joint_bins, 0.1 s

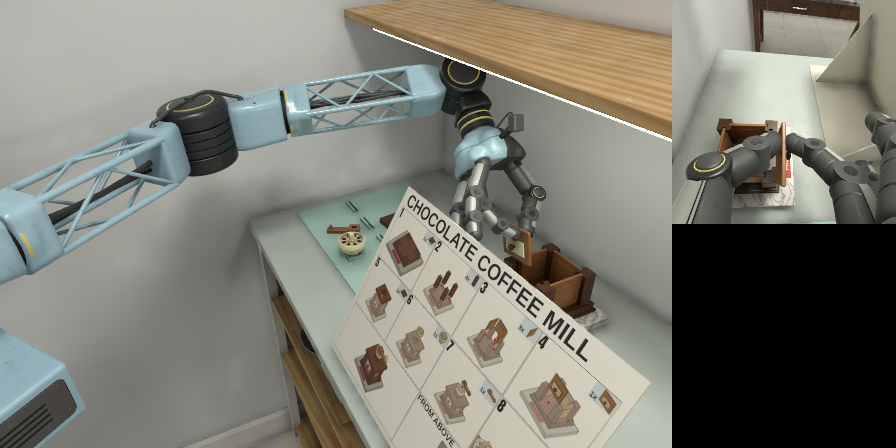R joints -6 89 -93 58 -141 -84 -13, 724 -492 972, -54 -57 -61, -76 64 7, 0, tips 0 -13 175, 30 95 176, 0 9 177, -30 95 176. Torso joints 473. Base. Camera -18 -640 1438, 71 47 -52, 51 -85 -8

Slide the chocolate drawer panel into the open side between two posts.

129 128 128 127 128 128 128 1 128 128 128 128 128 128 128 128 128 128 128 128 128 128 128 128
